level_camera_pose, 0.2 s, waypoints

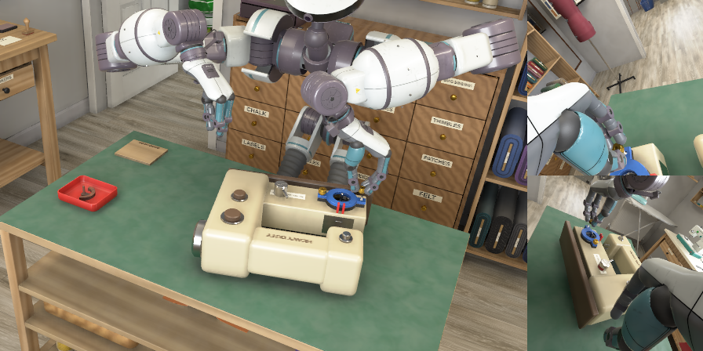R -66 670 1331, -1 100 0, 62 0 -79, 5, tips 22 40 153, 24 77 155, 9 54 93. L 292 716 1179, 2 100 1, -99 2 -13, 7, tips 21 -41 154, 34 -69 154, 9 -68 155. Base. Camera 874, 4 52 86, 100 -8 0
R483667583499600500562500421005t500500500i500500500m500500500 L573679545502600501401502487007t500500500i500500500m500500500 B500500500

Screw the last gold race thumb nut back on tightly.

L574681545503600501401503484000t501488496i499506498m499505498
